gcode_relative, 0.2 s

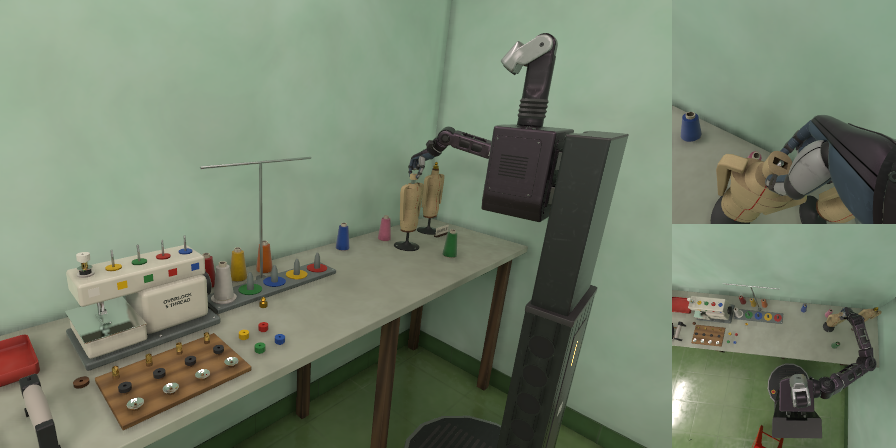R 572 -351 313, 8 21 -97, 97 -22 3, 15, tips 13 19 104, 12 57 105, 6 38 53, -8 35 47, -18 35 43. Base. Camera -299 1136 625, 62 -72 -30, -75 -66 5

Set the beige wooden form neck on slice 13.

G91 G1 X-0.7 Y-0.3 Z-10.3 A0.0 B0.0 C0.0 S0.6
